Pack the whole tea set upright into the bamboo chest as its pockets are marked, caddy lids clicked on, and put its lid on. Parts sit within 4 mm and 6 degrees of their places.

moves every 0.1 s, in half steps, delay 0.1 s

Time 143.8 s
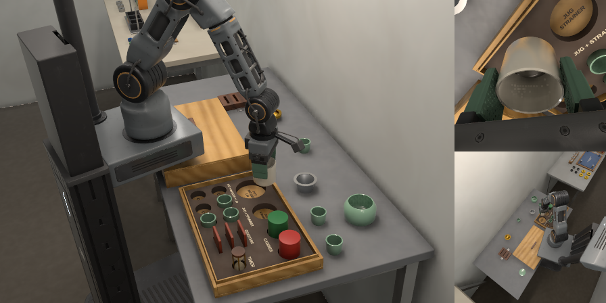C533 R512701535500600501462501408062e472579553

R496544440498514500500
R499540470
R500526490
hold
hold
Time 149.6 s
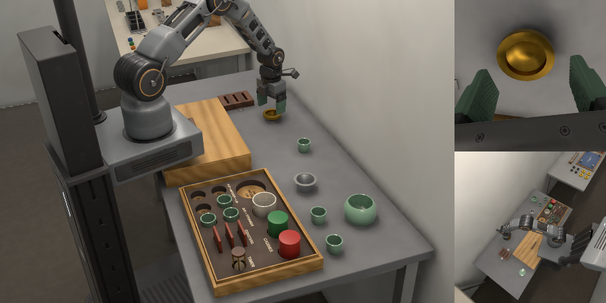C533 R524718656500600500564500423081e483604618

R504544510
R501532504
R500516500
hold
hold
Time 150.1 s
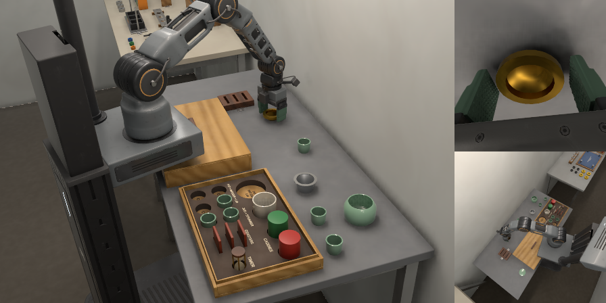C533 R524726658500600500564500423081e485611621

R500500498500500500481
hold
R500500500
hold
hold
hold
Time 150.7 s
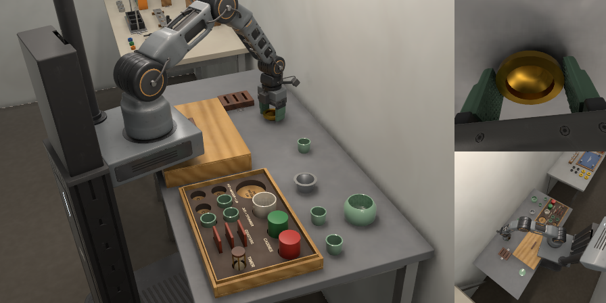C533 R524726658500600500564500423067e485611621

hold
hold
R500476498
R499448492
R498426476500508500500
R497418454500516500500
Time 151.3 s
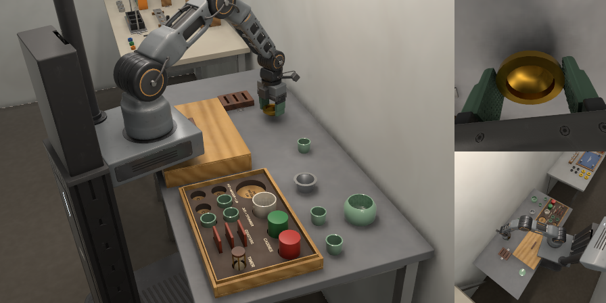C533 R524719656500600500564500423066e484607619

R493426430500522500500
R490442411500526500500
R490462400500528500500
R489476394498528500500
R489490392498528502500
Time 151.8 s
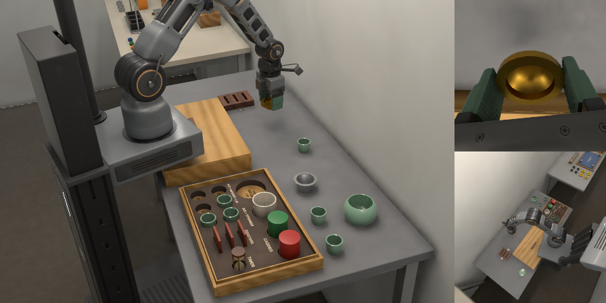C533 R522703632500600500542500409066e478587603

R489496392498528500500
R489500390500528500500
R489500390500528500500
R489500390498528500500
R489500390498528500500
